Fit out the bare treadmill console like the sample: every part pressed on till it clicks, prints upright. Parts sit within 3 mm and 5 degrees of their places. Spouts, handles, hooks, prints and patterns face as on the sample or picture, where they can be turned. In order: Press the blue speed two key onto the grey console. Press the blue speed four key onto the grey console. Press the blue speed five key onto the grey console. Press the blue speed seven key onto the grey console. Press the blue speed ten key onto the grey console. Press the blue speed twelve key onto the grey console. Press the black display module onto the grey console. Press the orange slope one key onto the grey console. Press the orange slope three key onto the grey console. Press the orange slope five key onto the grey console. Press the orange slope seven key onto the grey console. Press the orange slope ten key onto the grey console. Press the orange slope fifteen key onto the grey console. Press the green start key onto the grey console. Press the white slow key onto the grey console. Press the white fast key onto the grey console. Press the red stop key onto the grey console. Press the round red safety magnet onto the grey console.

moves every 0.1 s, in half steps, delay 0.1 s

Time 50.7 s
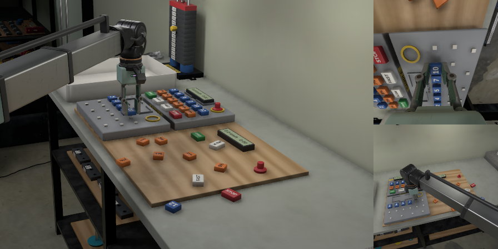C521 R463636631500600500410500457026e453581609

R500522500
R500520500
R500520500
R500516500
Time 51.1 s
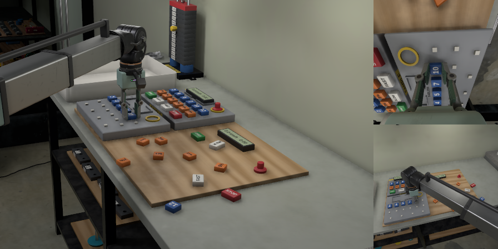C521 R463639631500600500410500457026e453583608

R500516500500500500500
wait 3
R500508500
R500500500
R500498500
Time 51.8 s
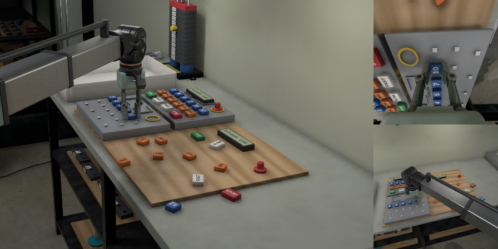C521 R463639631500600500410500457026e453583608

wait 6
R500500500
R500502500500500500510
R500502500500500500508
hold
